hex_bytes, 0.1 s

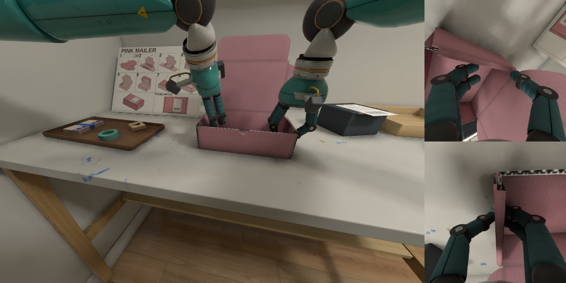R 191 162 325, 2 99 14, -98 -1 20, 3, tips 0 -6 143, 12 14 145, -12 14 145. L 0 113 388, 13 83 54, -31 -48 82, 54, tips 0 36 145, 12 -36 147, -12 -34 147. Base. Head 12 28. Camera 987, 0 47 88, 100 0 0

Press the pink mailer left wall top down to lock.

800800800800800800FFF8007F580D8008008008008008007F97FA8037EE7FB8C696E80080080080080C7FF800800800800800800800800
